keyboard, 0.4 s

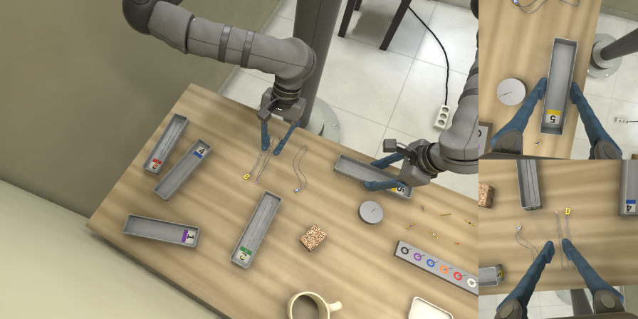R 41 712 367, -17 93 -34, -90 0 44, 18. L 313 748 289, -32 93 16, 45 0 89, 49. Camera 772, -6 90 42, 100 7 0

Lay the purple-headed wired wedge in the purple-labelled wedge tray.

R> w2 L> x9
